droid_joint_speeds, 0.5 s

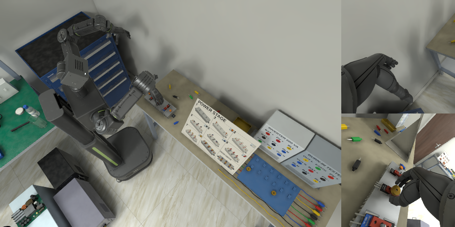R joints 121 1 -138 104 108 -77 165, 446 -95 71, 0 0 -100, 11 -99 0, 34, tips 13 16 104, 17 63 106, 4 63 105, -11 63 103, -24 65 92. L joints 147 78 -117 119 90 -81 40, 449 331 312, 0 0 -100, -100 0 0, 81, tips 13 10 103, 18 -89 104, 3 -90 105, -11 -90 102, -24 -88 86. Torso joints 674. Base. Camera 174 -779 1211, 21 42 -88, 83 -56 -7

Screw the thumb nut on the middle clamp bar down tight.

[0.05, 0.50, 0.00, 0.74, -1.53, 0.38, -0.87, 0.57, 0.000, 0.000, 0.000, 0.000, 0.000, 0.000, 0.000, 0.000, 0.000, 0.000, 0.000, 0.000, 0.000, 0.000, 0.000, 0.00, -0.01, 0.00, 0.00, 0.00, 0.00, 0.00, 0.00, 0.000, 0.000, 0.000, 0.000, 0.000, 0.000, 0.000, 0.000, 0.000, 0.000, 0.000, 0.000, 0.000, 0.000, 0.000, 0.001, 0.000, 0.000, 0.000]
